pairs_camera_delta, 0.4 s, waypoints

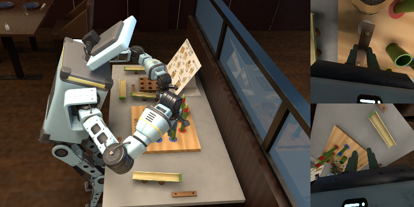R 78 131 1211, 7 67 74, -53 65 -54, 26. L 46 17 1697, -4 77 64, 10 64 -76, 25. Base. Camera 1193, 5 -77 -64

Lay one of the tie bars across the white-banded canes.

R: position x=+0 y=+0 z=+0 | L: position x=+0 y=+7 z=+6 grip=-24 | base forward=+0 left=+0 turn_left=+0.0
